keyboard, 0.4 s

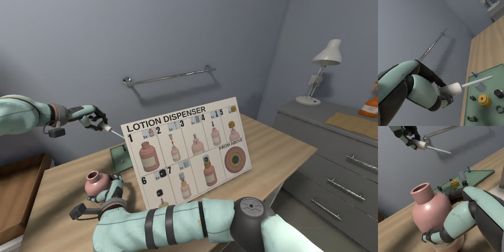R -301 400 265, -88 36 30, 32 -1 95, 60, tips 13 4 104, 18 76 105, 3 76 105. L -321 252 415, 17 91 37, -37 41 -83, 8, tips 13 -25 104, 13 -52 105, 5 -38 53. Base. Camera 463, -2 54 84, 100 3 0

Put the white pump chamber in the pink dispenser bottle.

R> x15 L> d5 r18 s18 i7 e11 j9 x8
